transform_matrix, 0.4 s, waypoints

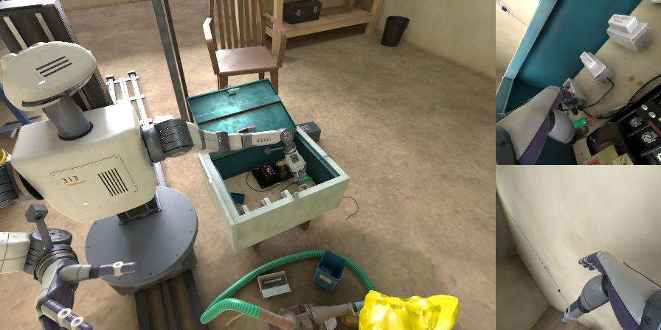R 498 53 793, 46 89 1, 80 -43 41, 96, tips 15 -12 123, 21 106 124, 4 106 125, -13 107 122, -28 104 102. L 2 742 242, -6 20 -98, -100 0 7, 29, tips 15 -25 125, 24 -69 125, 6 -69 125, -10 -40 66, -22 -39 59. Base. Camera 702 202 1200, -65 27 -71, 40 92 -2
right matrix: -0.370 0.805 0.464 0.498 0.180 -0.428 0.886 0.053 0.911 0.411 0.014 0.793; gripper: 0.096; thumb: 0.015 -0.012 0.123; index: 0.021 0.106 0.124; middle: 0.004 0.106 0.125; ring: -0.013 0.107 0.122; little: -0.028 0.104 0.102
left matrix: -0.018 -0.998 -0.065 0.002 -0.979 0.004 0.203 0.742 -0.203 0.067 -0.977 0.242; gripper: 0.029; thumb: 0.015 -0.025 0.125; index: 0.024 -0.069 0.125; middle: 0.006 -0.069 0.125; ring: -0.010 -0.040 0.066; little: -0.022 -0.039 0.059
base: 0.000 0.000 0.000

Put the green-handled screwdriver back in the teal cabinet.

right matrix: -0.370 0.805 0.464 0.498 0.180 -0.428 0.886 0.053 0.912 0.411 0.013 0.792
left matrix: -0.086 -0.996 -0.009 0.001 -0.974 0.082 0.212 0.781 -0.210 0.027 -0.977 0.232; gripper: 0.030; little: -0.021 -0.039 0.059
